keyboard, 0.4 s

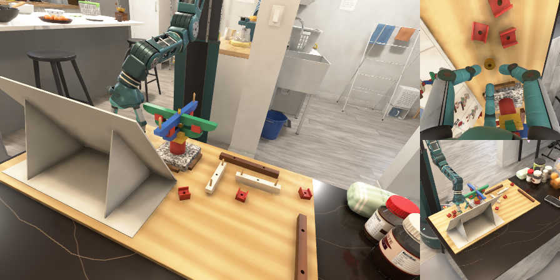R -212 375 600, 11 99 -4, 91 -9 40, 40, tips 0 -28 152, 25 14 152, -25 14 152. Base. Camera 444, 6 54 84, 99 -12 0

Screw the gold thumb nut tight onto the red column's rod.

> f1 e5
